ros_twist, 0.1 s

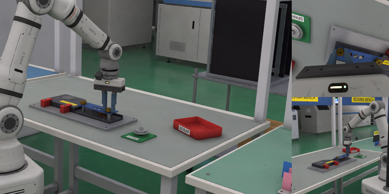R 504 62 67, 0 0 -100, -59 81 0, 23. Camera -448 -1467 592, 57 78 -25, 81 -58 5

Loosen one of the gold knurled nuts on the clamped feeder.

twist: {linear: {x: 0.001, y: -0.003, z: 0.001}, angular: {x: 0.01, y: 0.00, z: 2.00}}
gripper: {position: 0.012}
